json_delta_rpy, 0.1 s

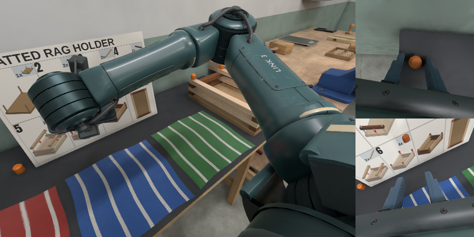R 484 -102 162, 72 -19 -67, -25 -97 1, 38. L 674 271 18, 49 -9 -87, -17 -99 0, 38. Base. Head -39 38. Camera 97 -54 423, 61 -50 -61, -63 -78 0

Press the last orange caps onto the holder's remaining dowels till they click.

{"left": {"grip": 0.12}}
